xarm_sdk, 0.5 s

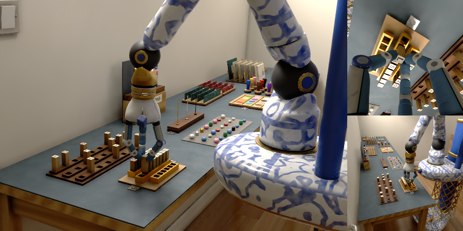R 382 177 72, 1 0 -100, 100 -1 1, 10, tips 0 -24 147, 7 4 146, -7 4 146. Base. Camera -155 1070 482, 43 -86 -28, -89 -46 4
arm.set_servo_cartesian([381.8, 177.1, 72.2, 179.2, -0.3, 89.7])
arm.set_gripper_position(61)
arm.move_thumb(0.0, -23.6, 146.7)
arm.move_index(6.7, 3.9, 145.5)
arm.move_middle(-6.9, 4.0, 146.0)
base.move(0.0, 0.0, 0.0)

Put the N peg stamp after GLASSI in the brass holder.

arm.set_servo_cartesian([381.3, 176.3, 66.0, 179.2, -0.3, 89.4])
arm.set_gripper_position(0)
arm.move_thumb(0.0, -21.2, 146.0)
arm.move_index(5.3, 3.2, 144.8)
arm.move_middle(-5.5, 3.3, 145.3)
